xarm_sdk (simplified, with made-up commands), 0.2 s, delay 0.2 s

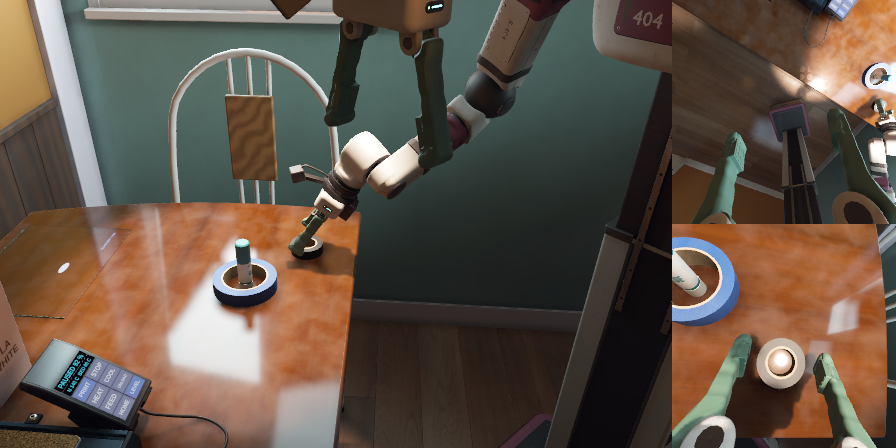R 286 -509 39, 33 -43 -84, -80 -61 0, 78. L 523 -69 447, 0 0 -100, 0 -100 0, 100. Camera 847 257 629, -55 -66 -51, -77 64 0
right.set_servo_cartesian([285.8, -508.7, 38.7, -179.8, -32.8, -52.8])
right.set_gripper_position(662)
left.set_servo_cartesian([522.5, -68.8, 446.9, -180.0, 0.0, 0.0])
left.set_gripper_position(850)

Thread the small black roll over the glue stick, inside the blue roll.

right.set_servo_cartesian([285.5, -508.3, 28.9, -179.8, -32.8, -52.9])
right.set_gripper_position(432)
left.set_servo_cartesian([522.7, -68.7, 446.8, -180.0, 0.0, 0.0])
